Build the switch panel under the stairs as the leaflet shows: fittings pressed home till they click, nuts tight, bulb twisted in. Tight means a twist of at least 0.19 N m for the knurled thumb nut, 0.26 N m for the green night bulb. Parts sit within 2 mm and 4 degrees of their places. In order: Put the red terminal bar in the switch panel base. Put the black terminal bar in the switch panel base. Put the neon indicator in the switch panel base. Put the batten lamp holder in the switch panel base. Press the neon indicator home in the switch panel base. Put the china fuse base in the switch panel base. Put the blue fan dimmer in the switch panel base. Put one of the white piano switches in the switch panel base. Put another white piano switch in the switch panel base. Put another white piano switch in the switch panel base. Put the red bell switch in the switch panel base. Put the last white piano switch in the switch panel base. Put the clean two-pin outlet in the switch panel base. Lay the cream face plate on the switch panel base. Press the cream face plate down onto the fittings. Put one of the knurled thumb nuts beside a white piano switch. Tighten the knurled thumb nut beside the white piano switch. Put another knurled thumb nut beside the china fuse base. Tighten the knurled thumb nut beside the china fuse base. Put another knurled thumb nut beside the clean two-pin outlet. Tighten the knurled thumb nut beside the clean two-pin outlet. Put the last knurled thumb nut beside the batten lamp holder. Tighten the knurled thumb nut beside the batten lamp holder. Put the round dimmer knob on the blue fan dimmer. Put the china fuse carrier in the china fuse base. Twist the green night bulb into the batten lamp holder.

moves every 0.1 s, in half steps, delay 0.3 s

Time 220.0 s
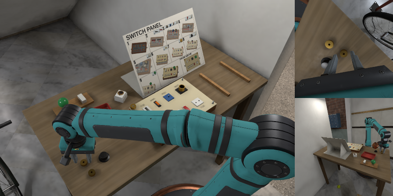C547 R445712370500600500400500498040

R501516498500500500475
hold
hold
hold
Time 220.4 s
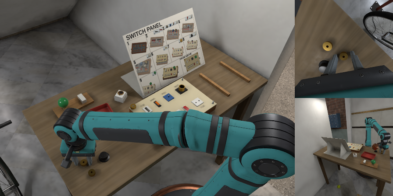C547 R445717370500600500400500498040

R503492500500498500500
R504470501500494500500
R512444504500490500500
R535420517500478500500
R562410532500464500500
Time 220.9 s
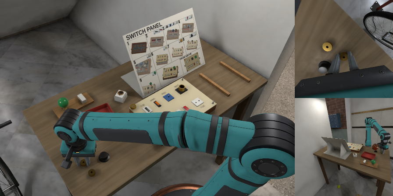C547 R445716370500600500400500497024

R592418548500452500500
R613434560500444500500
R626454567501436498500
R630468568503430500500
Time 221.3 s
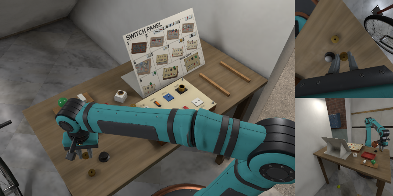C547 R452703374500600500402500482024

R632478569503426500500
R630486568503424500500
R627492566502424497500
R622496562502424497500
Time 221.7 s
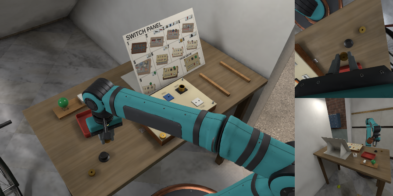C547 R473695385499600499416499445024

R619498562502426497500
R615500561501426498500
R613500560501426498500
R613500560501426498500
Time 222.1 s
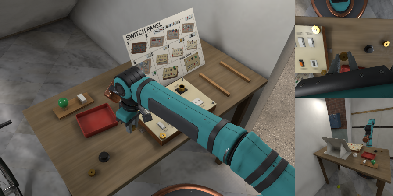C547 R492694395499600499445499417024

R613500560502426497500
R615500561502426497500
R617500562502428497500
R620500565501428498500
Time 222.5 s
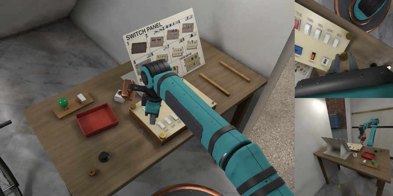C547 R514694407499600499492499400024

R626500567500428497500
R629500570501428496500
R633500571501430496500
R635502572501434496500
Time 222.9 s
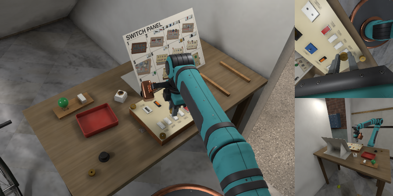C547 R534694418498600500536501407024

R635504572500440497500
R626512567500448497500
R610522557500458497500
R586534543500472497500
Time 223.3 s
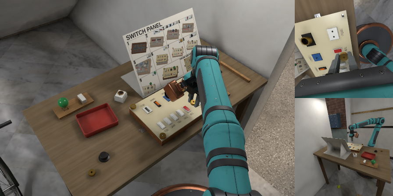C547 R557694430499600500571501430024

R554540525
R527538511501494498500
R509524505
R503510500
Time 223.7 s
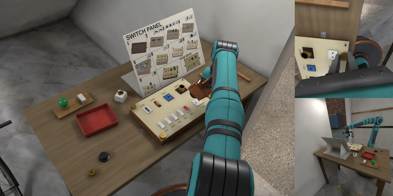C547 R575698440499600499586500448024

hold
hold
hold
R501500498
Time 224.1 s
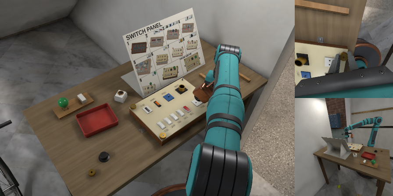C547 R577702441500600500586500450024

R501502498
R500506497
R500508497
R500510497
R501510498
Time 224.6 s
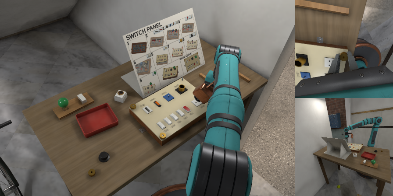C547 R577703441500600500586500450024

R501512498
R501510498
R501508498
R501504498
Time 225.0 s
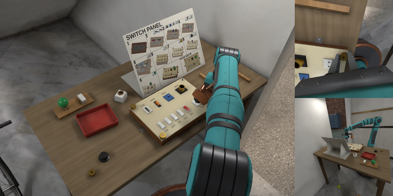C547 R577705441500600500586500450024

hold
R501498498
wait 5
R501498498500544500500
R501498498500590500500
R501498498500622500500
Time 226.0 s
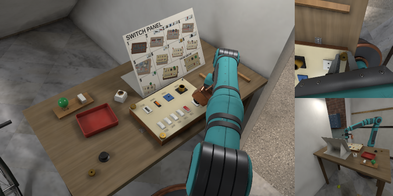C547 R577706441500600500586500450024

R501498498500630500500
R501498498500632500500
R501498498500632500500
R501498498501632498500
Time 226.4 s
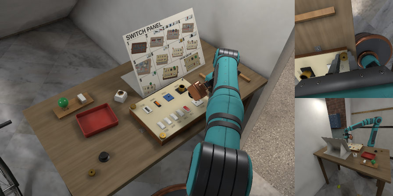C547 R577706441500600500550500413024

R501498498501632498500
R501498498501632498500
R501498498503632500500
R501498498503632500500
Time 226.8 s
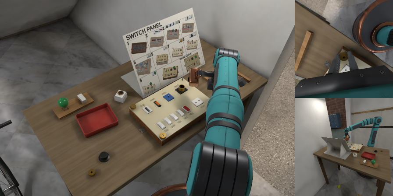C547 R577706441500600499471499404024

R501498498501632498500
R501498498500632500500
R501498498501632498500
R500498500501634498500
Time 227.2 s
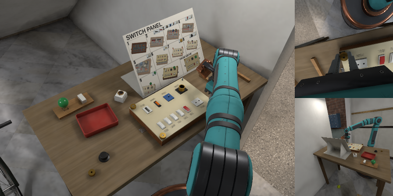C547 R577706440500600500411500455024

R500498500501634498500
R500498500500632500500
R500498500500632500500
R503498500500632500500
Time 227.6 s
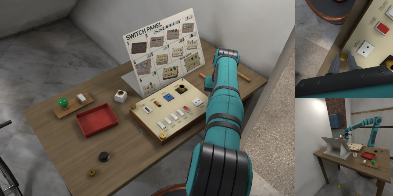C547 R576706440500600500406500534024

R503498500500632500500
R503498500500632500500
R503498500500632500500
R503498500500632500500
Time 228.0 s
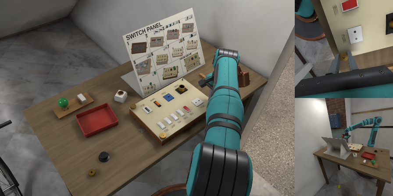C547 R576706440500600500460500592024

R503498500500632500500
R503498500500632500500
R503498500500632500500
R503498500500632500500
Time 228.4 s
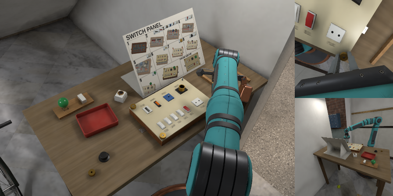C547 R576706441500600500538500592024

R503498500500632500500
R503498500500612500500
R501498498500570500500
hold
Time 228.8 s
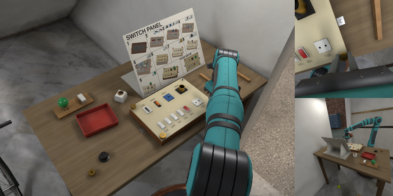C547 R576706441500600500593500536024

hold
hold
hold
R501498498500456500515
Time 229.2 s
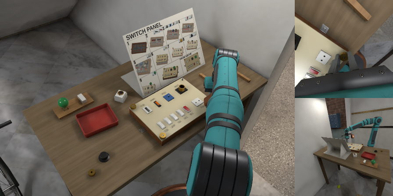C547 R577706441500600500600500496024

R502498497500410500510
R502498497500376500500
R500498497500368500500
R500498497500368500500
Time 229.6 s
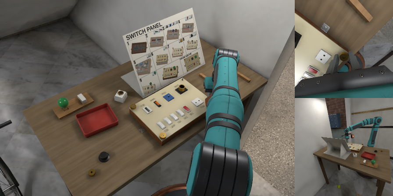C547 R577706441500600500600500509039

R500498497500368500500
R501498498501368498500
R501498498501368498500
R501498498501368498500
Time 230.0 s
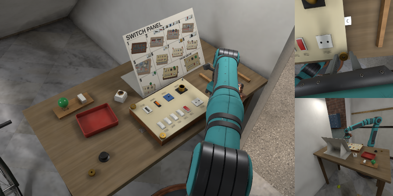C547 R577706441500600500555501584034

R500498497500368500500
R500498497500368500500
R500498497500368500500
R501498498500368500500
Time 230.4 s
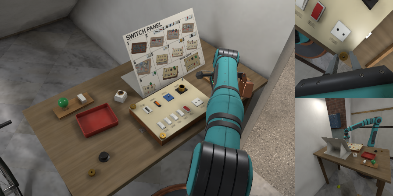C547 R577706441500600500477500597034

R501498498502368501500
R501498498502368501500
R500498497502368501500
R500498497500368500500
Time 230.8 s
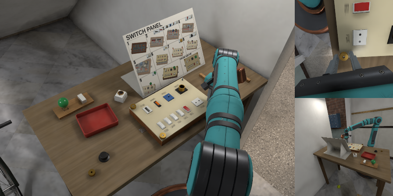C547 R577707441500600499414501550034

R501498498500368500500
R501498498500368500500
R501498498502368501500
R501498496500368500500
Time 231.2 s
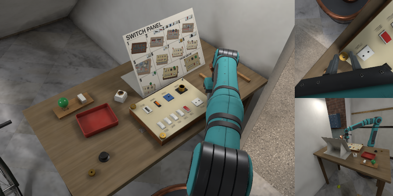C547 R576707441500600500404500472034

R502498497500368500500
R501498498500368500500
R501498498499368502500
R500498497499368502500
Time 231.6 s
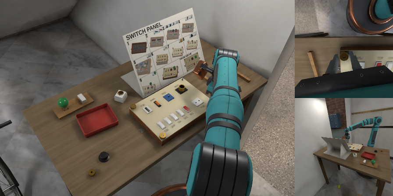C547 R577706441501600500454500411034

R500498497500368500500
R501498498500368500500
R501498498500368500500
R501498498498388499500
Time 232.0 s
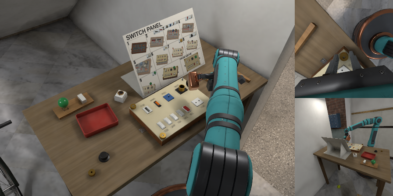C547 R577707441500600500533500406034

R500498497498432499500
R500498497500492500481
R501498498500556500500
R501498498500602500500
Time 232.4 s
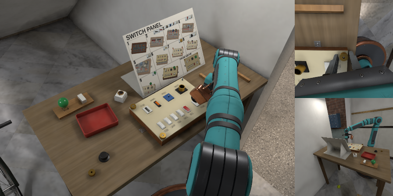C547 R577706441500600500585500447034

R501498498500626500500
R501498498500632500500
R501498498500632500500
R501498498500632500500
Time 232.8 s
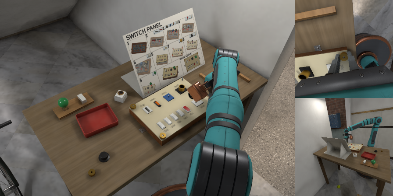C547 R577707441500600500560500420024

R501498498503632500500
R501498498501632498500
R501498498501632498500
R501498498501632498500
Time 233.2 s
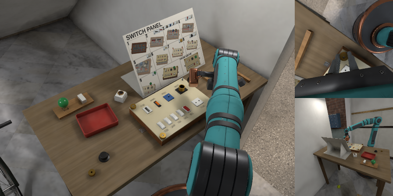C547 R577707441500600499483499401024

R501498498503632500500
R501498498501632498500
R501498498501632498500
R501498498501632498500
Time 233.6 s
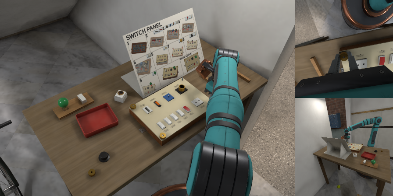C547 R577707440500600499412499453024

R501498498501634498500
R503498500500634500500
R503498500500632500500
R503498500500632500500
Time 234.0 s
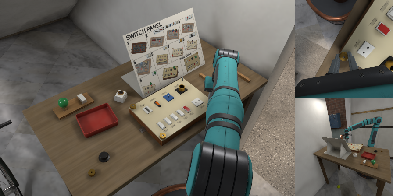C547 R576707440500600500405500532024

R503498500500632500500
R503498500498632499500
R501498498498632499500
R501498498498632499500
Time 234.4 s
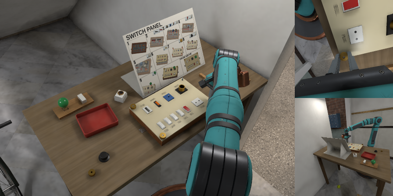C547 R576707441499600500458500591024

R501498498500632500500
R501498498500632500500
R501498498500632500500
R501498498500632500500
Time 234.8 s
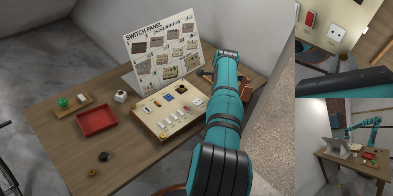C547 R576707441500600500537500593024

R501498498500632500500
R501498498500630500500
R501498498500596500500
R501498498500552500500
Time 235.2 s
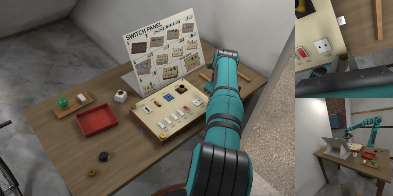C547 R576707441500600500593500537024

hold
hold
hold
R501498498500456500515
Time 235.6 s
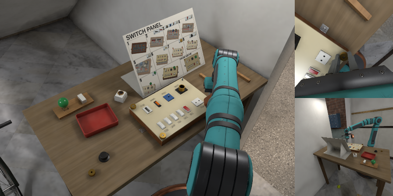C547 R576707441500600500600500496024

R501498498500410500510
R501498498500376500500
R501498498500368500500
R501498498500368500500
